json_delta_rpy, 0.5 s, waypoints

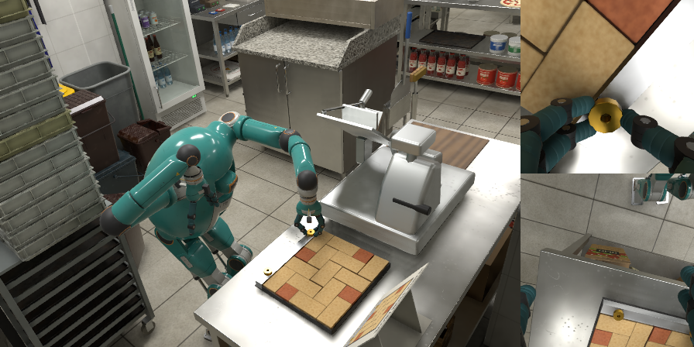R 271 -358 262, 0 0 -100, 0 100 0, 126, tips 0 -75 146, 12 74 147, -12 74 147. L 546 -109 49, -1 0 -100, -96 -29 1, 19, tips 0 19 145, 12 -19 146, -12 -16 145. Base. Camera 1007 -1303 1190, -39 73 -56, 91 40 -12

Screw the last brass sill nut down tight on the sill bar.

{"right": {"position": {"x": 0.4, "y": -0.3, "z": -0.2}, "index": {"index_x": 0.0, "index_y": -0.1, "index_z": 0.0}}, "left": {"position": {"x": 1.4, "y": -0.7, "z": 1.0}, "rotation": {"roll": -0.2, "pitch": -0.2, "yaw": -28.8}, "grip": 0.03, "thumb": {"thumb_x": 0.0, "thumb_y": -24.8, "thumb_z": -11.9}, "index": {"index_x": 0.0, "index_y": 21.7, "index_z": -8.0}, "middle": {"middle_x": 0.0, "middle_y": 15.5, "middle_z": -6.1}}, "base": {"forward": 0.7, "left": 0.4, "turn_left": 0.0}}
